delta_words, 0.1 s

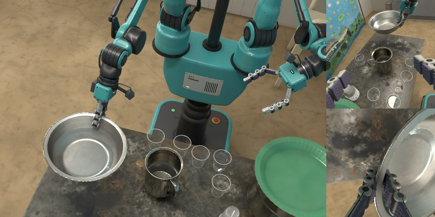R -117 1078 850, -19 91 -36, -30 -40 -86, 10. L 373 891 851, -83 49 -27, -33 -3 94, 116. Camera 1312, 7 75 66, 100 -10 0

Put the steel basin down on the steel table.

R left 20 down 39 near 10 tipnear 3 cw 4 tipright 4 close 10 L right 0 tipaway 0
